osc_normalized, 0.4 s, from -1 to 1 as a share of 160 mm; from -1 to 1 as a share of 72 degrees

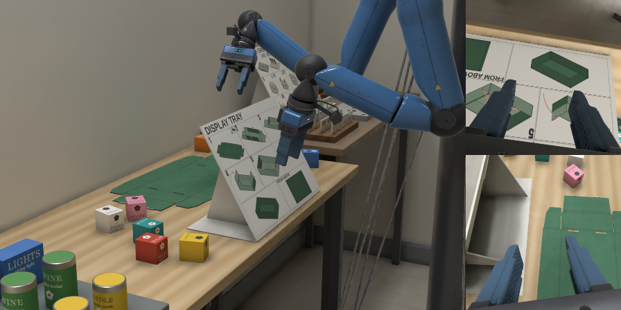R 510 -96 292, 16 65 -74, 99 -12 10, 50. L 314 183 178, 23 -8 -97, 32 95 0, 62. Base. Camera 143 1829 653, 18 -95 -27, -98 -18 0

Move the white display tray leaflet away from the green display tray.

[-0.272, 0.510, 0.006, 0.111, 0.301, -0.102, -0.07, 0.000, 0.000, 0.000, 0.000, 0.000, 0.000, -0.32, 0.000, 0.000, 0.000]
